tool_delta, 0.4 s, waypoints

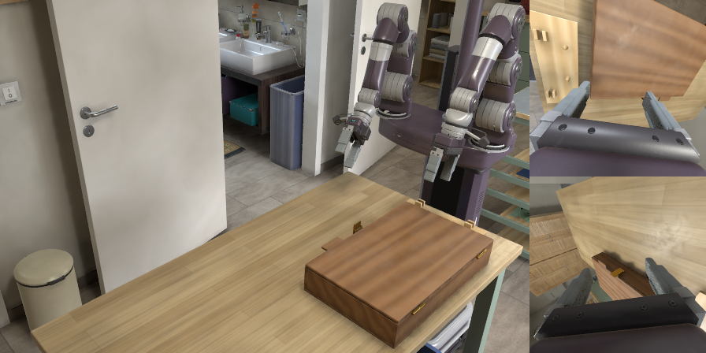R 257 751 1528, -40 65 -64, 39 76 52, 94. L 498 723 1343, -24 95 -22, -68 -33 -65, 94. Base. Camera 953, 0 47 88, 100 0 0

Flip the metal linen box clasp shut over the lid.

R501499502499500500501 L500501501501500500500 B500500500
